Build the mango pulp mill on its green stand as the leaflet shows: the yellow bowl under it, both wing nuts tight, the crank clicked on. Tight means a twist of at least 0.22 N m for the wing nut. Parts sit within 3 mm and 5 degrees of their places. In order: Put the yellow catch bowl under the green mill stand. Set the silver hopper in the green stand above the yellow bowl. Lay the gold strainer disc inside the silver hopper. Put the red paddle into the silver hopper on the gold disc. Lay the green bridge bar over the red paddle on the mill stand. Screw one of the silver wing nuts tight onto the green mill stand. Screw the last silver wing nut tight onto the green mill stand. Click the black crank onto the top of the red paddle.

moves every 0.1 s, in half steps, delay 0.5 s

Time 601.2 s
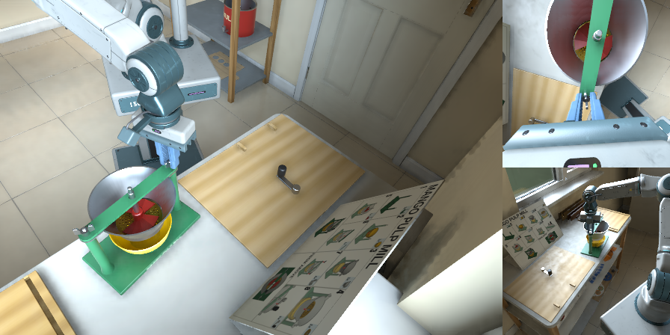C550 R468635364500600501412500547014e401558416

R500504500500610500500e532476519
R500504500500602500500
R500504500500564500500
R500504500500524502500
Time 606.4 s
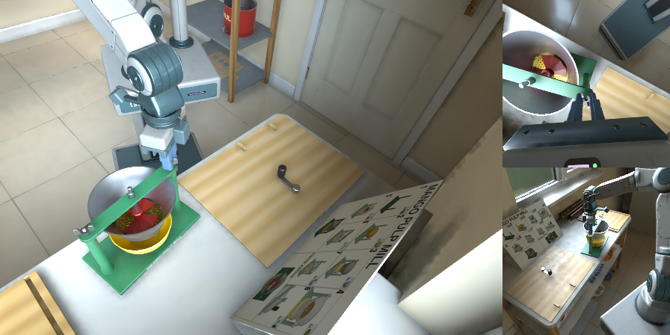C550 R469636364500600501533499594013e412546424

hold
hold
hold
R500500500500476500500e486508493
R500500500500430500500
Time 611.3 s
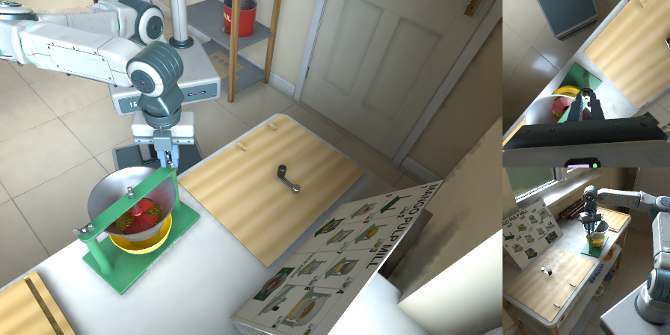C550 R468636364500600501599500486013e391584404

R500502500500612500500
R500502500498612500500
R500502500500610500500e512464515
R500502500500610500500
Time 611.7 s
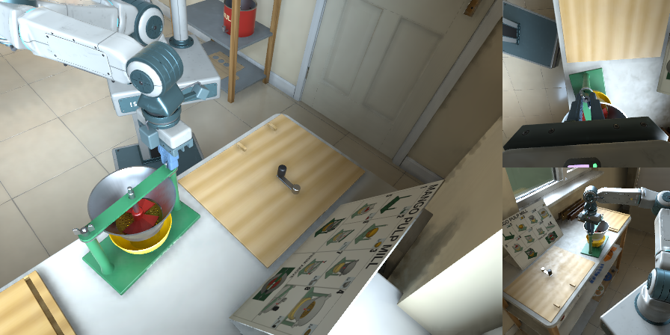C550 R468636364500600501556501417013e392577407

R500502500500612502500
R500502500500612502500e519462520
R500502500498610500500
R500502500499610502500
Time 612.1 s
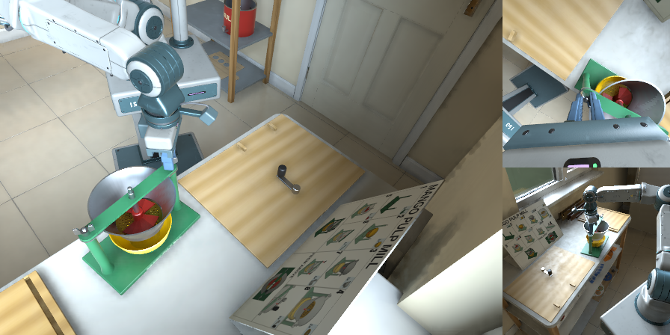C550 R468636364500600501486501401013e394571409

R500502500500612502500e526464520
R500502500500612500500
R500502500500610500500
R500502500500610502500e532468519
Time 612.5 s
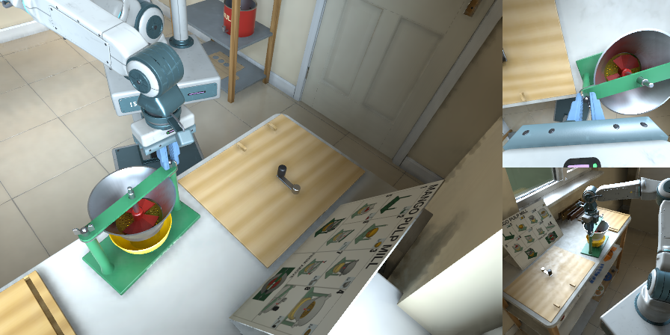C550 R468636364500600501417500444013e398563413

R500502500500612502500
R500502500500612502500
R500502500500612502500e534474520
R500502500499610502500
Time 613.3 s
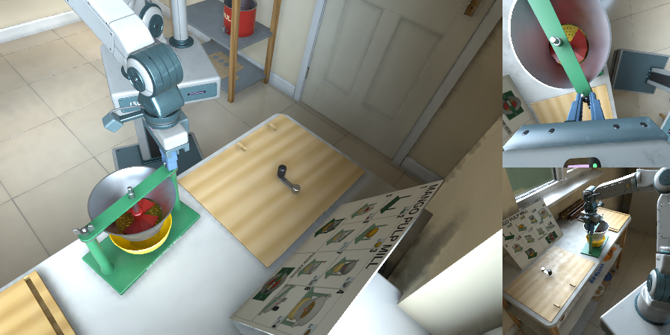C550 R468636364500600501462499592013e412546423

hold
hold
R500502500500498500531
hold
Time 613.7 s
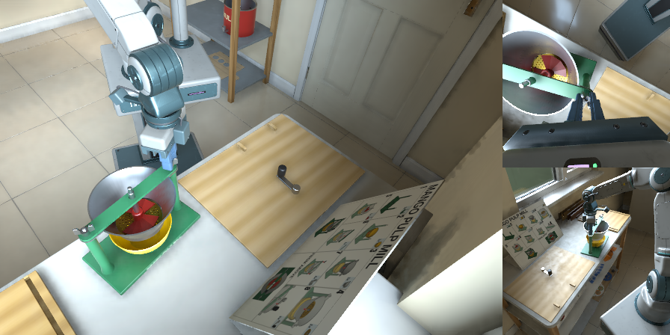C550 R468636364500600501541500591013e419542427

hold
hold
R500498500500492500500
R500500500500454500500
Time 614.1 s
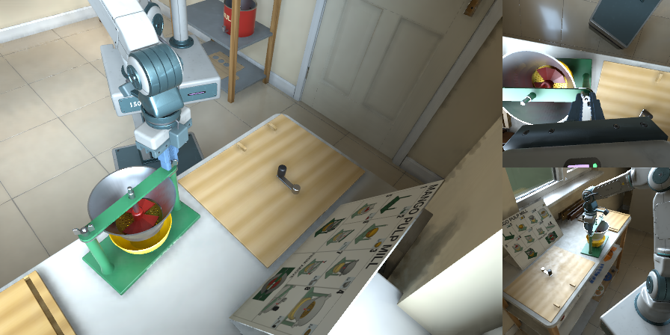C550 R468636364500600501551500586013e420542427

R500500500500412500500
R500500500500392500500e464522480
R500500500500388500500
R500500500500390500500
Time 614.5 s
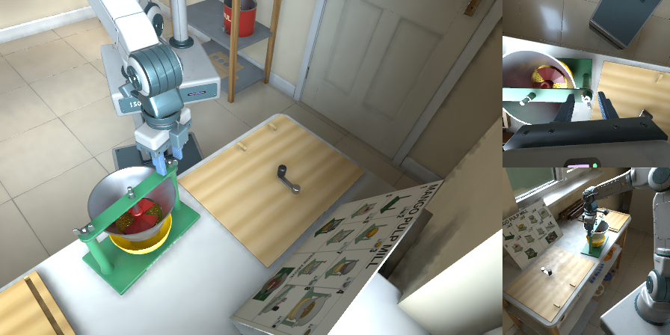C550 R468636364500600501549500587044e419542427

R500500500500390500500
R500500500500388500500e465532478
R500500500500388500500
R500500500500390500500
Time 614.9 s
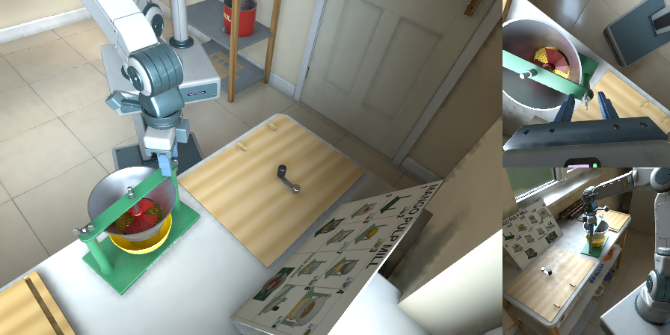C550 R469636364500600501498499600044e415545425

R500500500500390500500
R500500500502390500500e469540475
R500500500502388500500
R500502500500388500500
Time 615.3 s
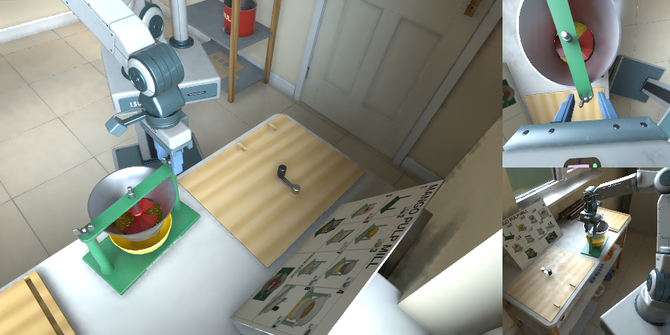C550 R468636364500600500418499557044e405552419

R500502500500390500500e476540479
R500500500500390500500
R500500500500388500500
R500500502500388500500e485542481
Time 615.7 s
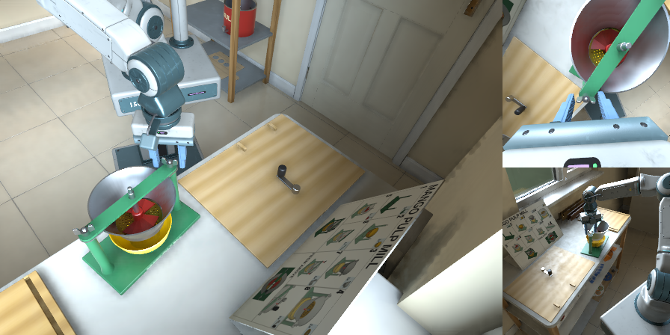C550 R468636364500600501403500478044e399560414

R500500500502390500500
R500500498502390500500
R500500500500388500500e492536484
R500500502500388500500
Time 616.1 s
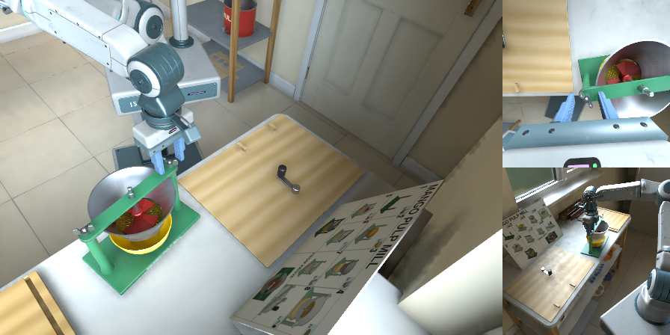C550 R468636363500600500442500418044e396566411

R500500500500390500500e494540483
R500500500500390500500
R500502500500388500500
R500500500500388502500e499532488
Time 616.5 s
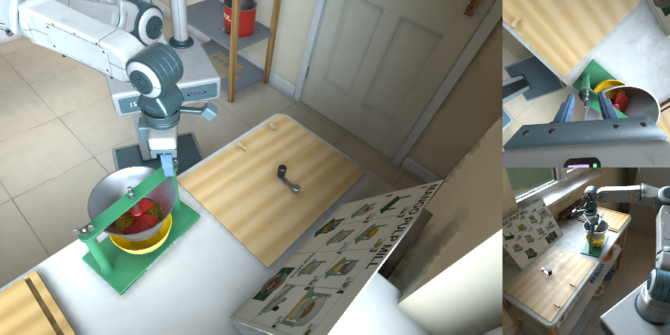C550 R468636363500600501522501402044e393575407

R500500500500390502500
R502500500502390500500
R500500500500396500500e499530490
R500500502500434500500
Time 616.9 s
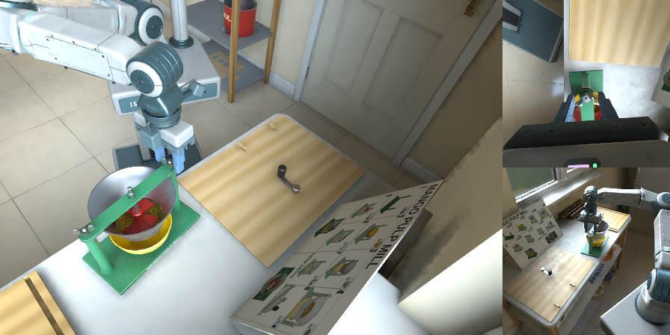C550 R468636364500600500592500460044e391585404

hold
hold
R500500500500500500460
R500500498500500500460
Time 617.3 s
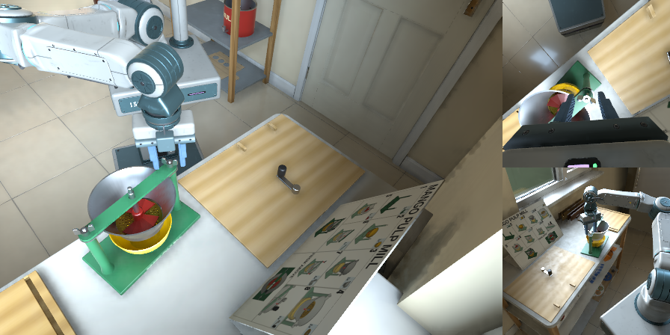C550 R468636363500600501595500532044e391589402

R500500500500500500473
hold
R500500500500508500500
R500500500500548500500
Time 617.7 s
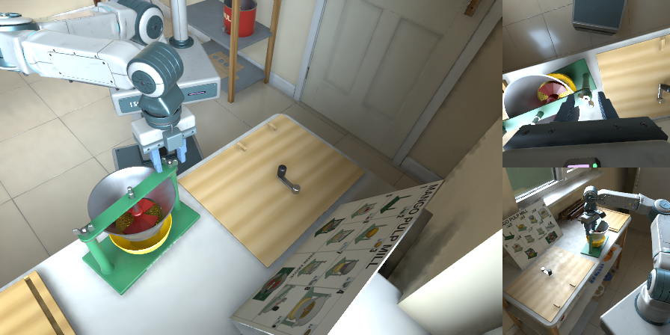C550 R469636364500600501582500558044e391592401

R500500500500588500500
R500500500500608500500e501472510
R500500500500610500500
R500500500500610500500e502472510
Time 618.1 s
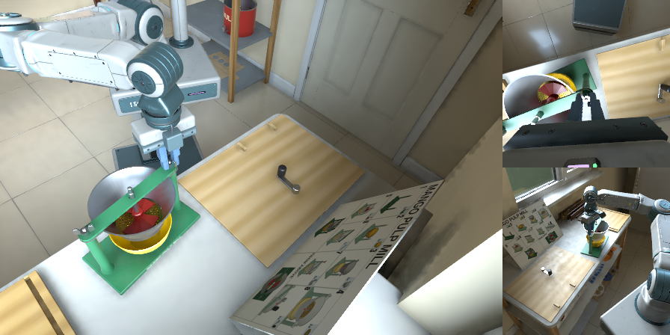C550 R468636364500600501582500558013e391592401

R500500500500612500500
R500500500500612500500
R500500500500612502500e507466513
R500500500500612502500
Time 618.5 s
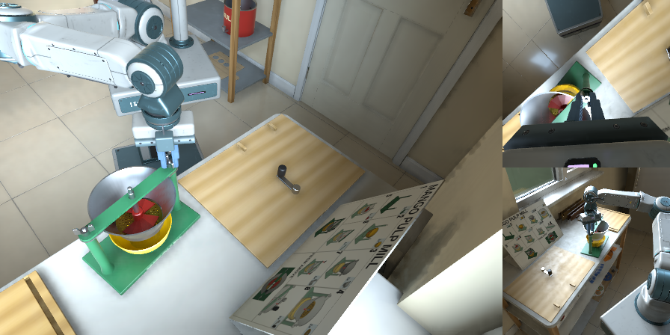C550 R468636364500600501600500507013e391588403

R500500500498612500500e508466515
R500500500498610500500
R500500500500610500500
R500500500500612500500e515462517
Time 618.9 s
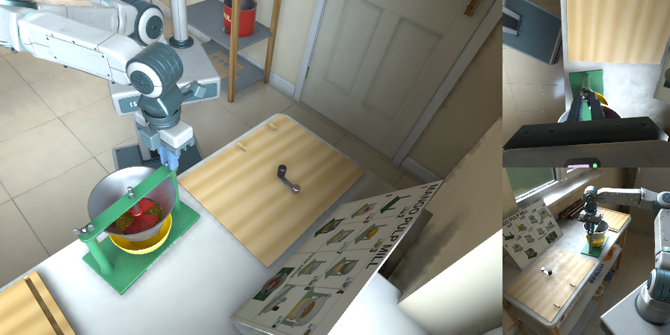C550 R468636364500600501572500431013e391580405

R500500500500612502500
R500500500500612502500
R500500500499612502500e519462520
R500500500499610502500
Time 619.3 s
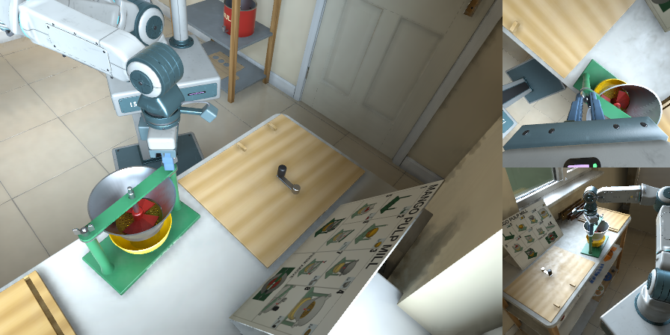C550 R468636364500600501487501401013e394571409

R500500500500610500500
R500500500500612500500
R500500500499612502500e530464519
R500500500499610502500
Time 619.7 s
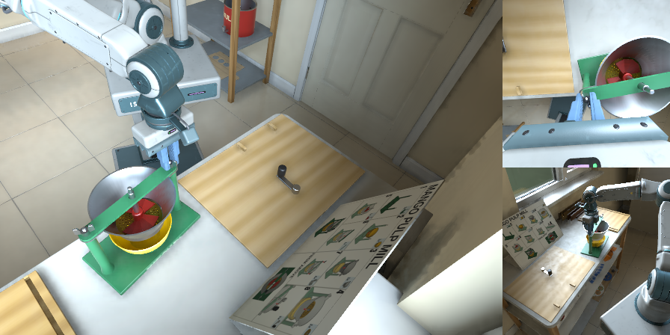C550 R468636364500600501424501436013e397564412

R500500500500610500500
R500500500500612500500
R500500500500612500500
R500500500500610502500e534476518
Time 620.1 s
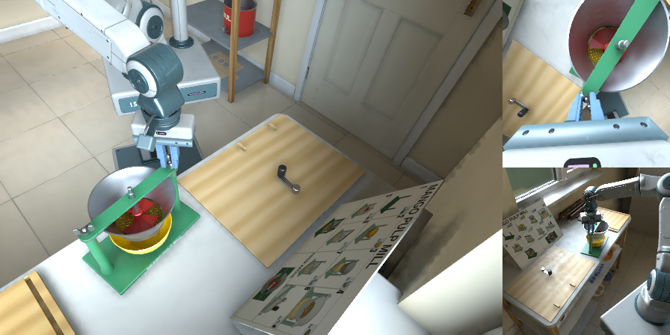C550 R468636364500600501403500524013e404554418

R500500500500610502500
R500500500500612502500
R500500500500604502500
R500500500500564502500
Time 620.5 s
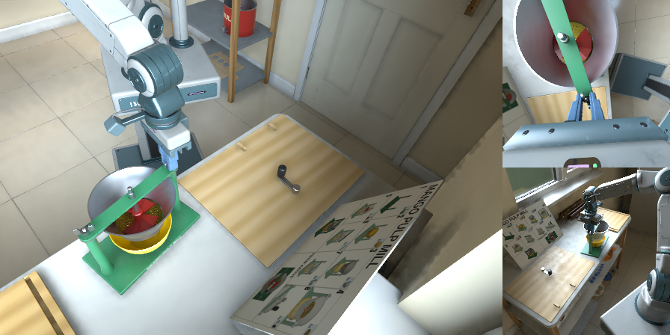C550 R468636364500600501443500582013e409549421

R500500500500524500500
R500500500500504500500
hold
R500500500500500500531
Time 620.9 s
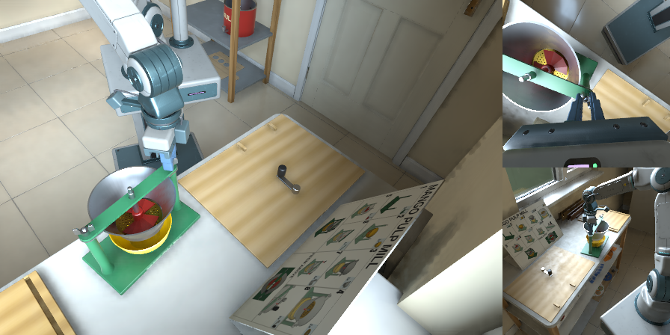C550 R468636364500600501533499595013e418542427

hold
hold
hold
R500500500500492500500
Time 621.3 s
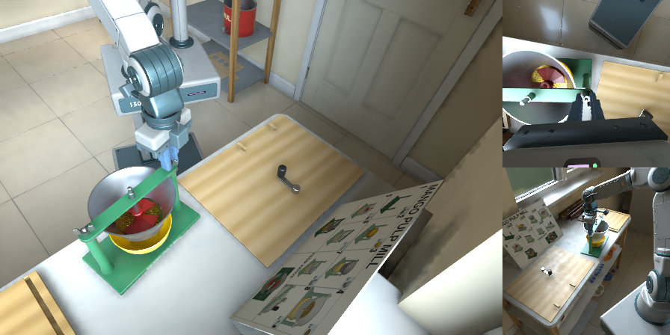C550 R468636364500600501550499586013e420542427

R500500500500452500500e481510490
R500500500500412500500
R498500499500392500500
R498500500500388500500e462524481
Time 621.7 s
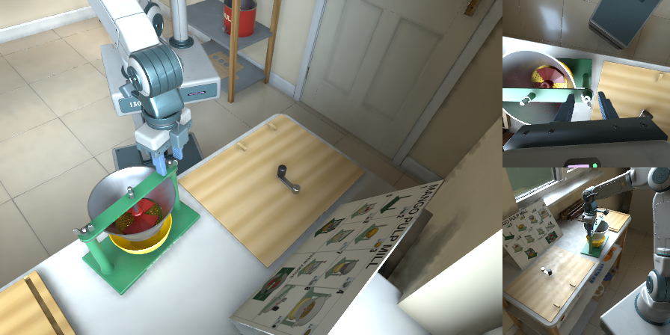C550 R468636364500600501550499586044e420542427

R500500500500390500500
R500502500500390500500
R502500501500388500500
R500500500500388500500e464536478
